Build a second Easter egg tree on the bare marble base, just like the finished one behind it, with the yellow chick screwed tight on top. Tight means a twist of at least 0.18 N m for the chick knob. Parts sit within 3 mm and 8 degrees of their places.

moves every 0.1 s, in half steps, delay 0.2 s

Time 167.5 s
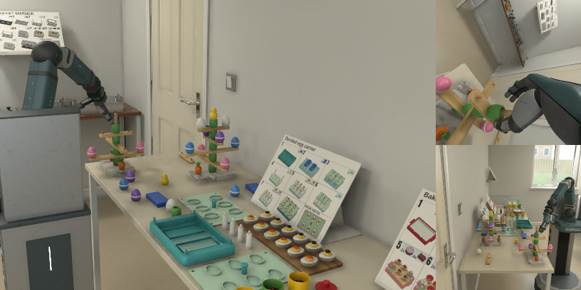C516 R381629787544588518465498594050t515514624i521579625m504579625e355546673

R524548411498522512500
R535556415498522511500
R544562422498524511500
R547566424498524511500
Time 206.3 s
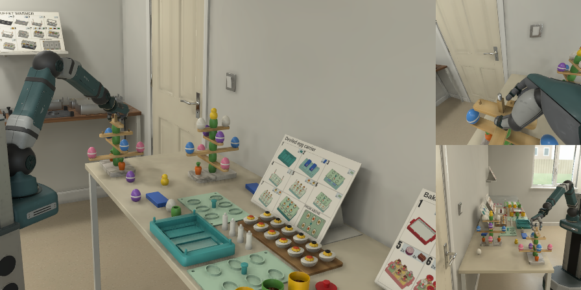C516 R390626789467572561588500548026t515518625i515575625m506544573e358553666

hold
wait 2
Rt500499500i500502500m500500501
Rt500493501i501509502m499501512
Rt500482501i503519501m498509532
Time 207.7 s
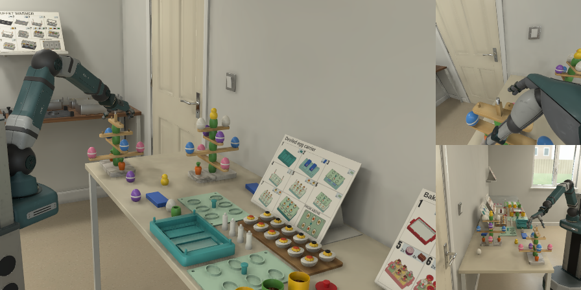C516 R391624788467572561588500548096t515488623i521602625m504605625e357552664

R523500464493502497500t500517502i500491500m500488500
R537502437491504495500t500515501i500490500m500489500
R548510420487504494500t500511500i500491499m500488500
R552516409485506492500t500511500i500490500m500488500
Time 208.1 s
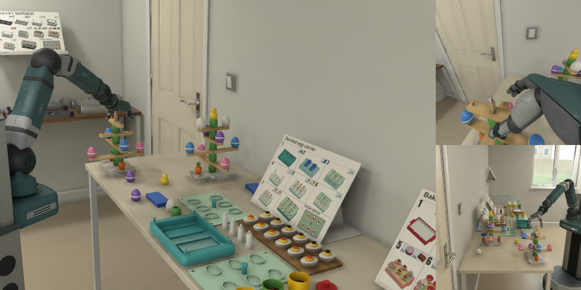C516 R394624783469575559588500547078t515502625i521593626m504596625e357551662

R556522406485506492500t500505500i500490500m500488500
R556528406485506492500t500504500i500496500m500495500
R558532406483506493500t500502500i500496500m500495500
R558536408483504493500t500503500i500497500
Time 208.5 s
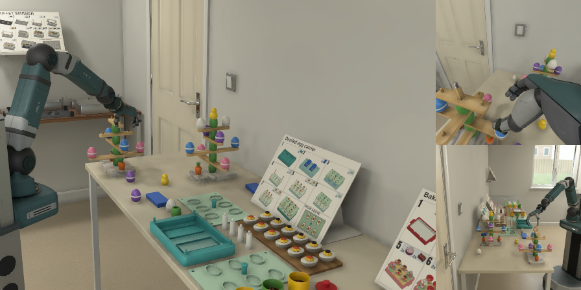C516 R405628764475581553590500543055t515512625i521582626m504582626e358547652

R558538408483504493500t500499500i500499500m500499500
R558538408483506493500t500502500i500497500m500498500
R558538408485506494500i500499500m500499500
R560538405485506494500t500503500i500498500m500498500
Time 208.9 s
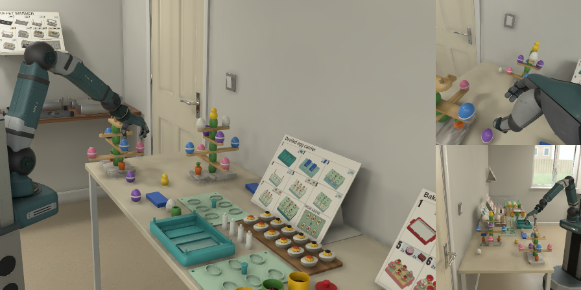C516 R417636744482588543592500540051t515513625i521579626m504579626e359545646

R560536405485504492500t500501500i501500500m500500499
R558536406483504493500m500501500
R558536406483504495500m500501500
R560536405485506494500
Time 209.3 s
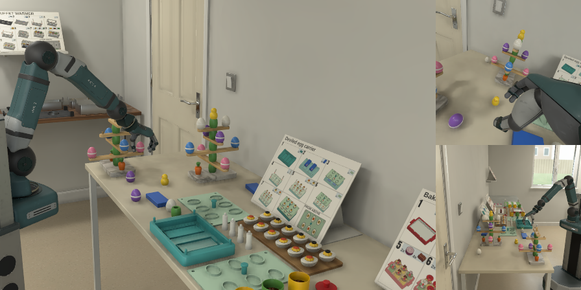C516 R429644724488593534593499536047t515515625i521578626m504578625e361544642

R560536405485506494500
R560538405485504494500
R560538405485504494500
R560538405485504494500
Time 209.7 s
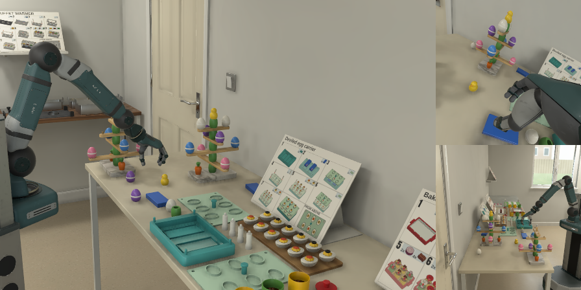C516 R441652705492597524595499533047t515515625i522578626m504578625e365544639

R558538404485504494500
R558538404483502495500
R560538405483502495500
R558538408485504496500
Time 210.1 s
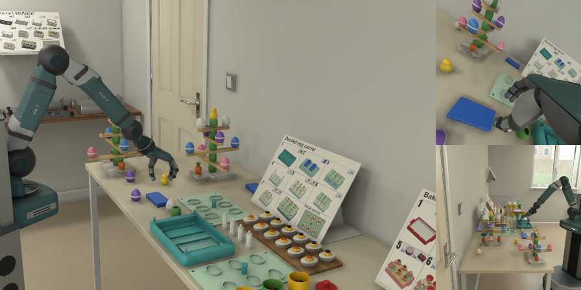C516 R453660685497599513595499530047t515515625i522578626m504578625e372546638

R553538411487504496500
R541530429489502498500
R531520451491500497500
R516510473
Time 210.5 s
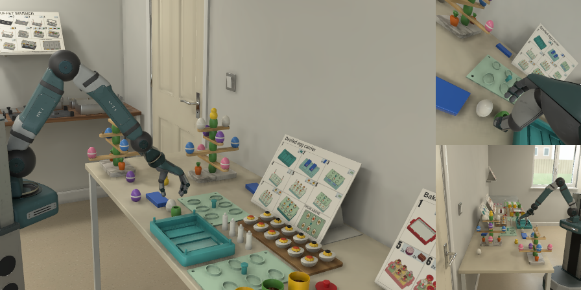C516 R464668667499600503596500528047t515515625i522578626m504578625e381550635

hold
hold
R500500498
R500504498
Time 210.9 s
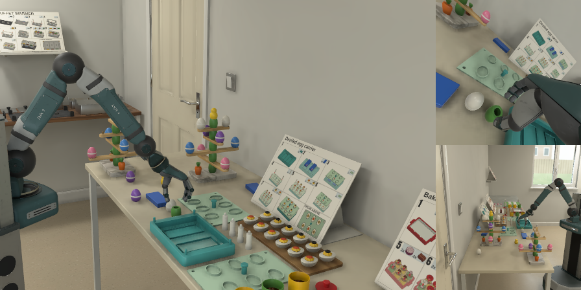C516 R467670662500600500596500528047t515515625i522578626m504578625e385552634

R500518500
R500534500
R500540500
R498542500t500505500i500494500m500495500
R498536500
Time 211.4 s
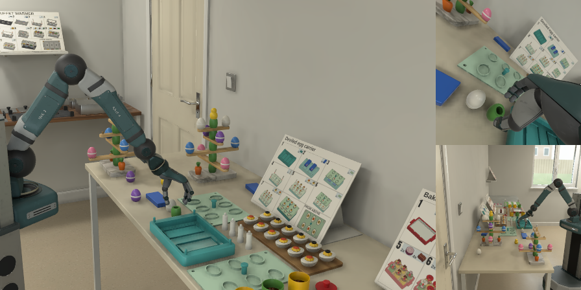C516 R467674662500600500596500528047t515515625i522578626m504578625e387553635

R498530500t500505500i500494500m500495500
R498518498t500505500i500494500m500495500
Rt500505500i500494500m500495500
Rt500505500i500494500m500495500
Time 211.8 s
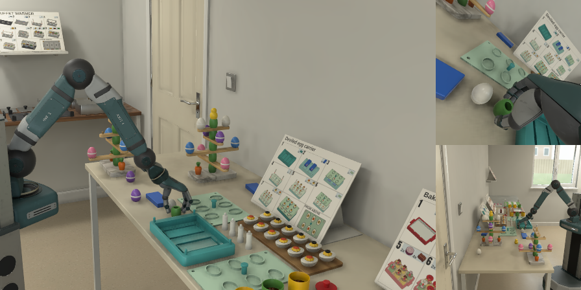C516 R467682662500600500596500528038t515520625i522572626m504574625e392557636

Rt500500499i499499499m500495500
Rm500495500
Rt500505499i500495499m500500499
R500496500t500511498i500493499m500500499
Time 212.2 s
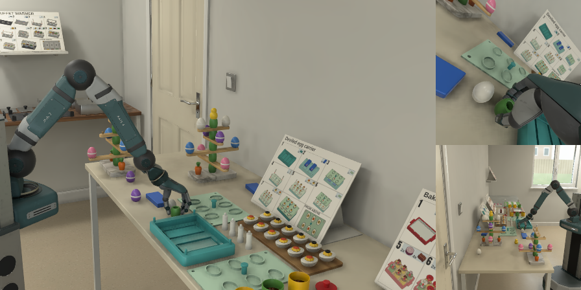C516 R467683662500600500596500528031t515522625i522568626m504568625e393557636

R500480500
R499460504i499493499m500498500
R489436518500496500500t501511498i499492498m500497499
R475422534500492500500
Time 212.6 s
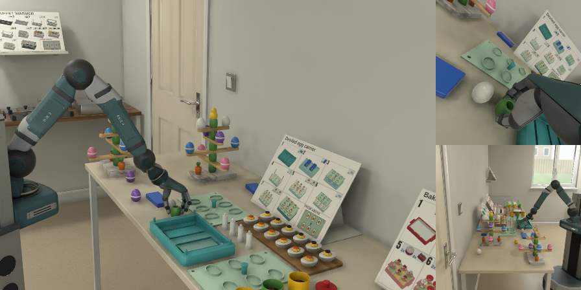C516 R467681662500600500596500528029t515523624i521568626m504568625e391556636

R461420551500486500500t501512498i500491498
R452426566500482502500t502513498i500491498m500497499
R448436579500480502500t502514497i500490497
R447444587500478502500t502515497i499489497m500496499
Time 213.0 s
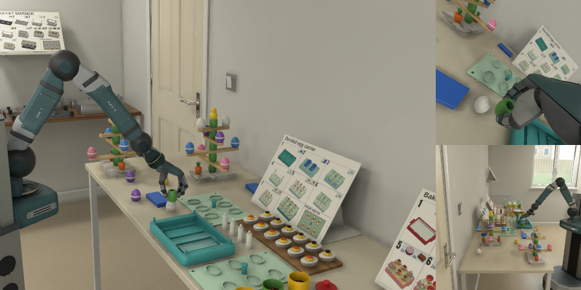C516 R462666668501600500594499534029t515523624i521567626m504567625e379549635

R446450594500476502500
R446456596500476500500
R447460598500476500500
R445460602500476502500
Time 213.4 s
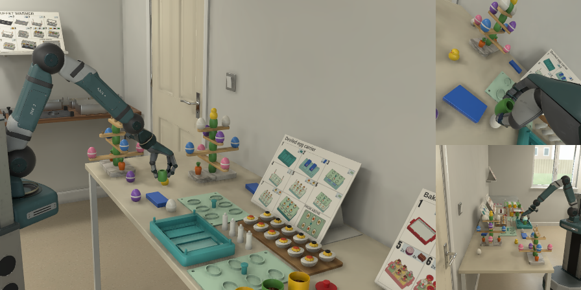C516 R451653685500600500588500548028t515524625i521567626m504567625e368544635

R445460602500476502500
R445460602502476500500
R443460600502476500500
R443458598500478502500
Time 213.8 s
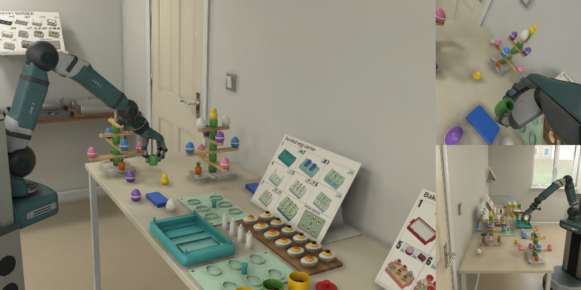C516 R440645705500600499578501563028t515524625i521567626m504567625e363543638

R443456598500478502500
R441456598502478500500
R441458598502480500500
R440458597502480502500
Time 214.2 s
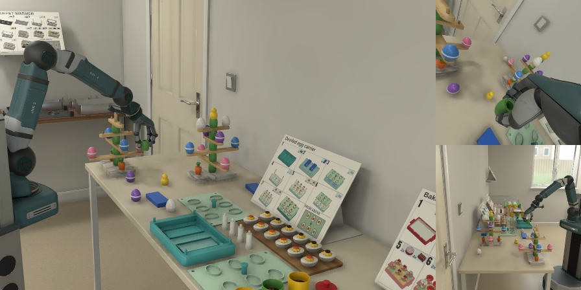C516 R429635725500600499566501575028t515524625i521567626m504567625e360544642

R442460596500480500500
R442462596500480500500
R440460597502482500500
R440460597502484502500
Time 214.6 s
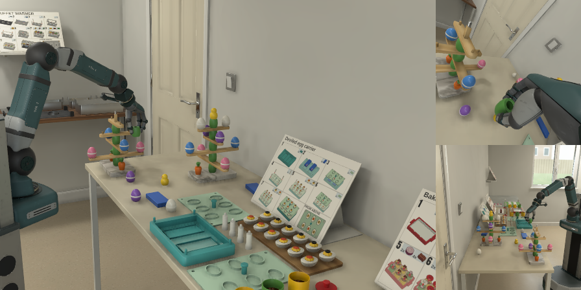C516 R417627744500600499554500584028t515524625i521567626m504567625e360545648

R440460595500484502500
R442462592500484500500
R442462594502484500500
R442466592502486500500
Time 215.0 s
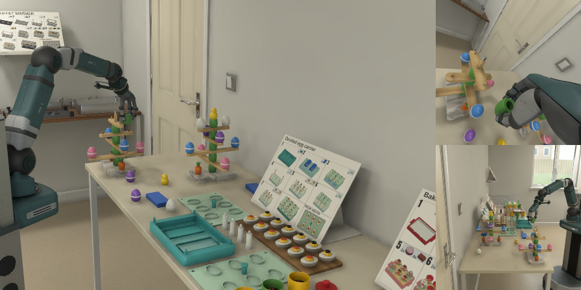C516 R405618764500600499542501591028t515524625i521567626m504567625e360550658

R445474586502486500500t500515497
R451484575502488500500
R462492555502492500500
R474498539
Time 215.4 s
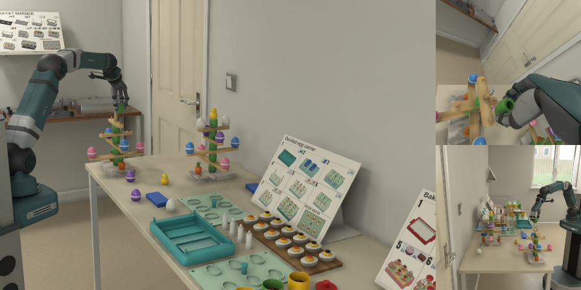C516 R394611784500600499532501595028t515524625i521567626m504567625e360558671

R487498520502498500500
hold
hold
hold
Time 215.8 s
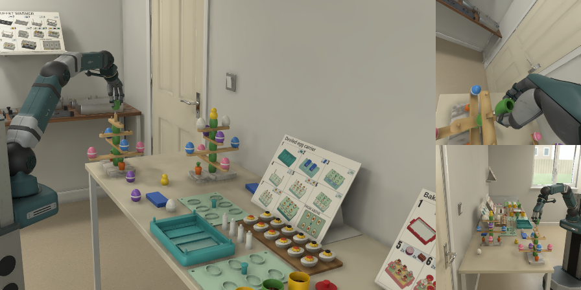C516 R388610793500600500528500596028t514524625i521567626m504567625e359564679

R498504498
R498510498
R498516498500500500500
R500524498
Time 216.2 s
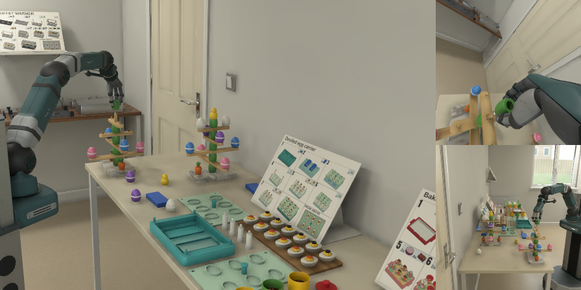C516 R388610793500600500528500596028t514524625i521567626m504567625e359563678

R500528500
R500530500
R500536500
R500542500
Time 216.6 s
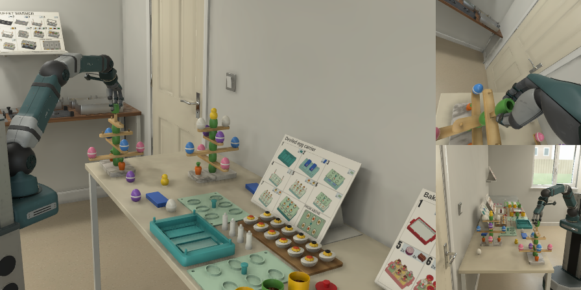C516 R388615792500600500528500596028t514524625i521567626m504567625e359563678

R500538500
R500528500
Rt502515496
R500504498
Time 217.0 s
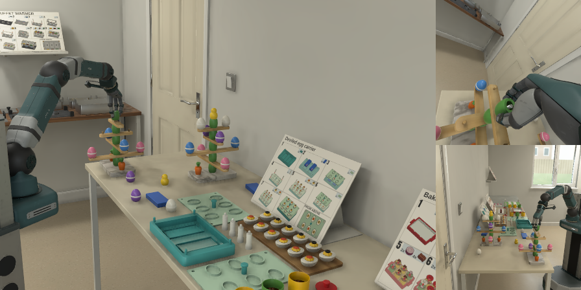C516 R388623792500600500527500596028t514524625i521567626m504567625e359563679

hold
R500500500
Rt502511498i499492498
Rt501504500i500497500m500499500
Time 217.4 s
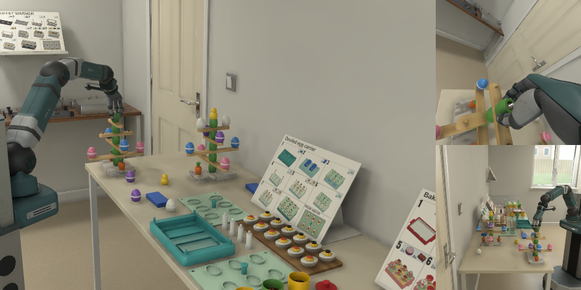C516 R387625792500600500528500596028t515524624i521567626m504567625e359563679

R500498500t500499500i500501500m500501500
Rt500497500i500503500m500503500
Rt500495500i500505500m500505500
Rt500491500i500511500m500510500
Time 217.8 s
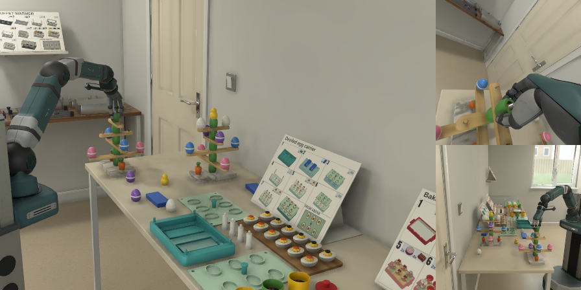C516 R387624792500600500528500596030t515522625i521568626m504568625e359563679

R502496500t500495500i500508500m500508500
R502484500
R500468500t500499500i500502500m501502500
R504456497
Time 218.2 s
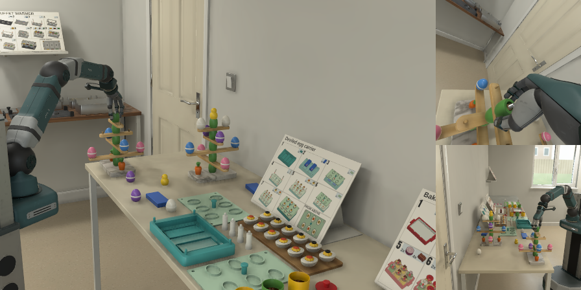C516 R388624792500600500527500596047t515515625i521577626m504577625e359563679

R509452494500502500500
R528470483500506500500
R544496473500508500500
R554526455498510500500
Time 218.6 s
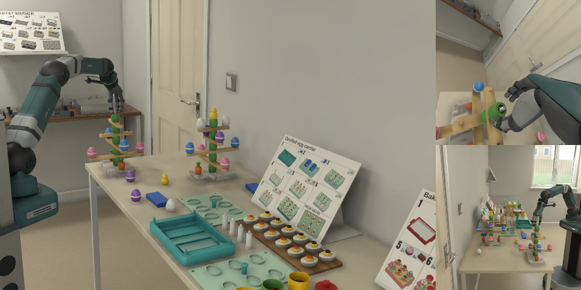C516 R388616792500600500528500596049t515514625i521579626m504579625e359563678

R553548441500512500500
R548564434500512500500
R542570431500510500500
R538574435498510500500
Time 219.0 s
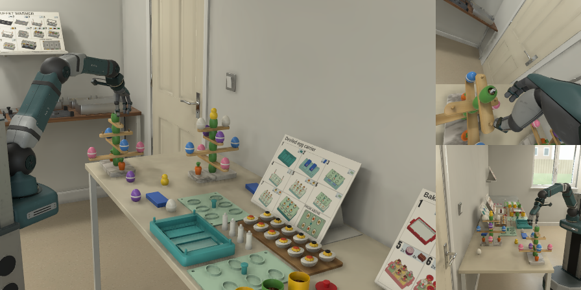C516 R399620783500600500535500594049t515514625i521579626m504579625e361559672

R539578437498510500500
R536584444500510500500
R532586448500508500500
R525590452500508500500
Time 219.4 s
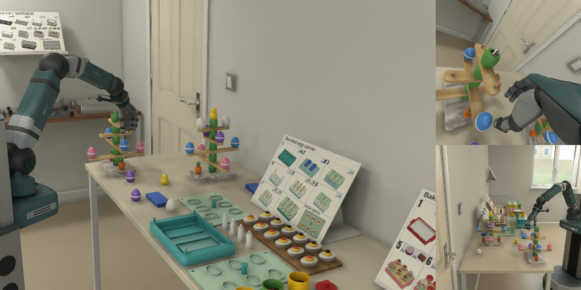C516 R407636769500600500542500591049t515514625i521579626m504579625e363555666

R519594454500506500500
R510592460500504500500
R501588467
R490568477
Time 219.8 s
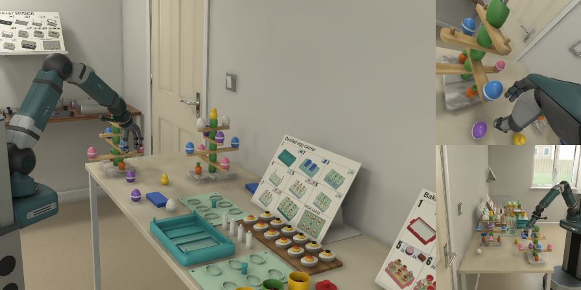C516 R412655759500600500547500588049t515514625i521579626m504579625e366556666

R486544486500498500500
R491520493
hold
hold
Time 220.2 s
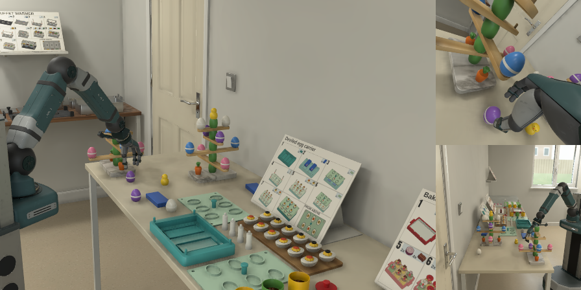C516 R410670754500600500548500588049t515514625i521579626m504579625e368559669

hold
R500516500
R500534500
R500542500
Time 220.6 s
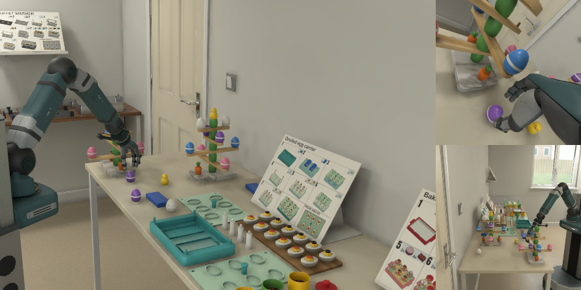C516 R410671754500600500548500588049t515514625i521579626m504579625e368559669

R500540500t501506500i500494500m500495500
R498534500
R500528500t500506500i500493500m500495500
R500516500t500505500i500493500m500495500
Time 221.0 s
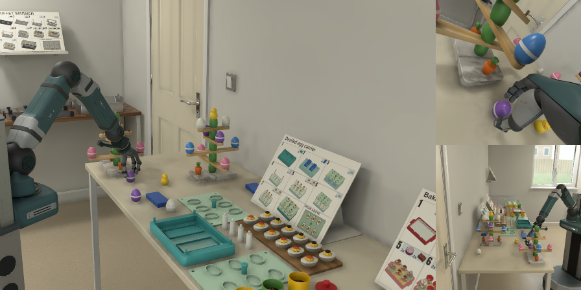C516 R410680754500600500548500588044t515517625i521576626m504576625e370562673

Rt500505500i500493500m500495500
Rt500500499i500497499m500495500
Rt500503499i500496499m500499500
Rt501509498i499494498m500499499
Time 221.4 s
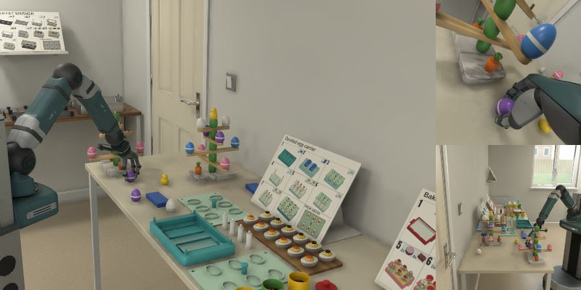C516 R410682754500600500548500588034t515521625i522570626m504571626e371564675

Rt501514498i499491498m500498499
R500498500t501516497i499490498m500497499
R500480500m500496499
R504460499
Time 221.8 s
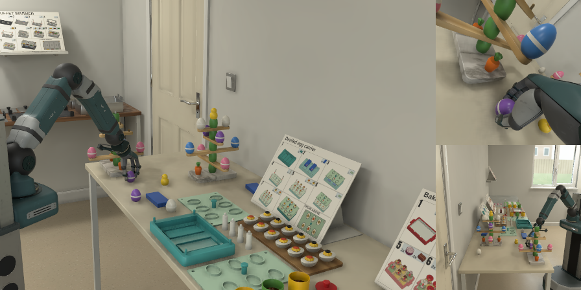C516 R410683754500600500548500588032t515522624i521569626m504570625e371564675

R521438503500502500500i500489497
R540424512500506500500
R543420530
R534422547
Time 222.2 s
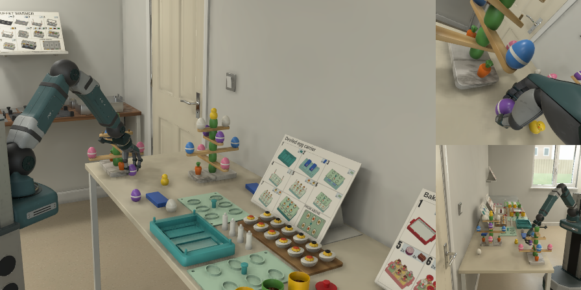C516 R413673754500600500549500587032t515522624i522569626m504570625e370561671

R517422566500496500500
R498424575500492500500
R485424581500490500500
R479426584500490500500
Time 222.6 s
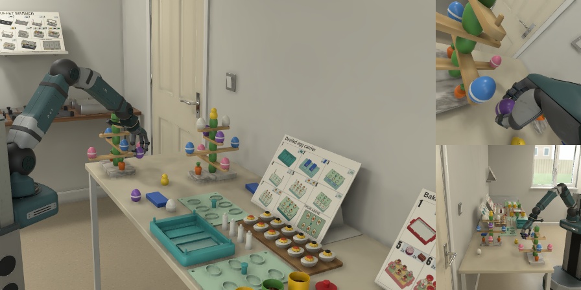C516 R418656766500600500548500587032t515522624i522568626m504570625e370560670

R471430586500490500500
R461436585502490500500
R453446584502488500500
R450456579502488500500
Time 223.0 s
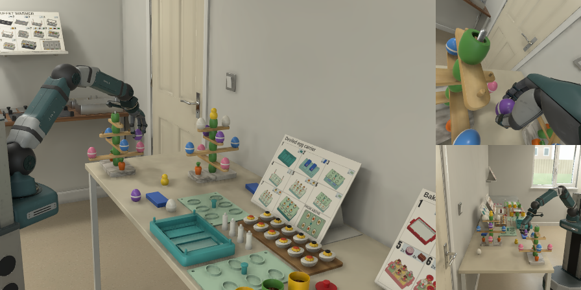C516 R413640784500600499542501591032t515522624i522568626m504570625e369565677

R453474562500490500500
R462490542500492500500
R479498522
hold
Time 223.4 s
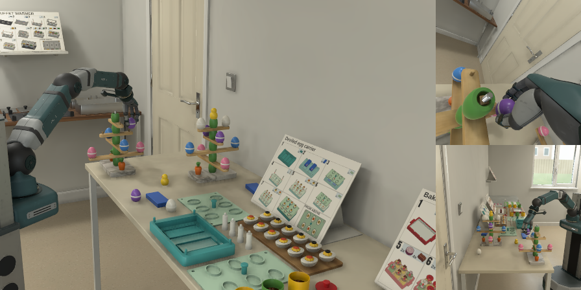C516 R403633798500600499534501594032t515522624i522568626m504570625e367575686

R498500500502500500500
hold
hold
R500504498
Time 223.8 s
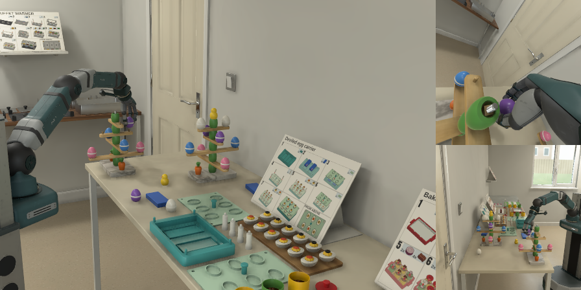C516 R402633800500600500533500594032t515522624i522568626m504570625e366577688

R499510496
R500514498
R500518500
R500520500
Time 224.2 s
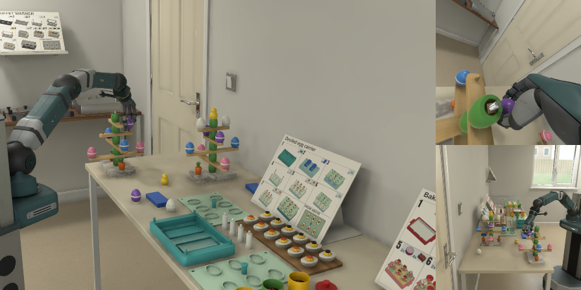C516 R401634800500600500533500594032t515522624i522568626m504570625e366576688

R500516498
R500508498
hold
R500500500
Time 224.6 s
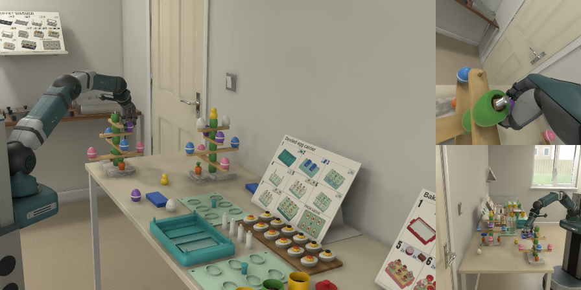C516 R401638800500600500533500594032t515522624i522568626m504570625e366576688

hold
Rt502511498i499493499m500497499
Rt501504500i500498500m500499500
Rt500499500i500501500m500501500
R502498500t500497500i500503500m500503500
Rt500495500i500505500m500505500
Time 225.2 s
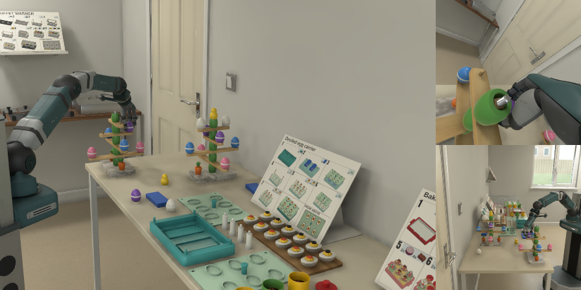C516 R401638800500600500533500594032t515522625i522569626m504570625e366576688

R500500500t500492500i500510500m500508500
R500498500t500495500i499508500m500506500
R506486497500502500500t500498500i499504500
R515470494
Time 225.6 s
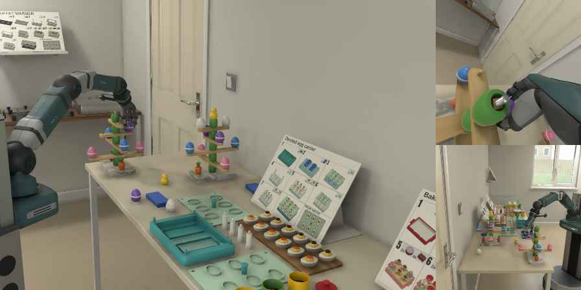C516 R402638800500600500533500594043t515516625i522575626m504576626e366577688

R522458486500504500500
R529458477500504498500
R536476456501502496500
R540500433503502493500
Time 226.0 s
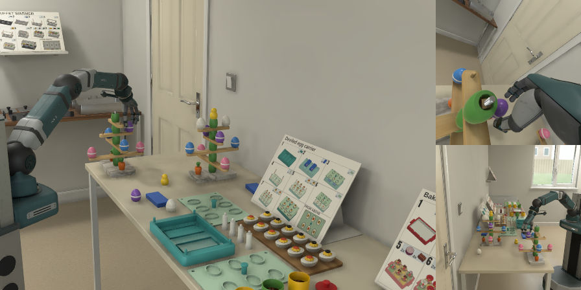C516 R404632798500600500535500594049t515514625i521579626m504579625e367575687

R533522414501500492500
R525536403498496490500
R517542400498494488500
R510544399496494488500
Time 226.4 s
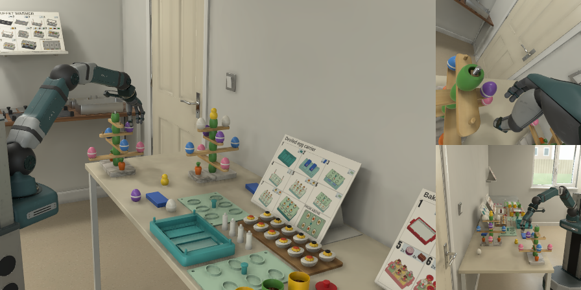C516 R412631785505600501536497593049t515514625i521579626m504579625e367564677

R508546399494494489500
R508546399494494489500
R511546401494496489500
R511546401494496489500
